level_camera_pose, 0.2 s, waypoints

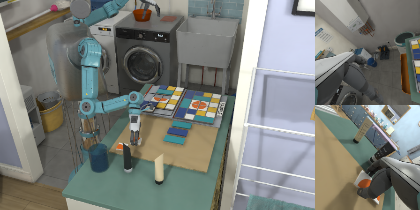R -123 1024 1316, 0 100 -2, -14 -2 -99, 49, tips 15 15 124, 21 78 125, 4 79 125. L -49 587 2111, 0 100 0, -89 0 -45, 96, tips 15 12 123, 21 -106 124, 4 -106 125. Base. Camera 1084, -1 52 85, 100 1 0
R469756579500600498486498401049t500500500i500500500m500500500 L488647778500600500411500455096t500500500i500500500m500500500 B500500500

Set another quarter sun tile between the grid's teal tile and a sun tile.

R474754593499600496502496400034t501515498i500488499m500494499
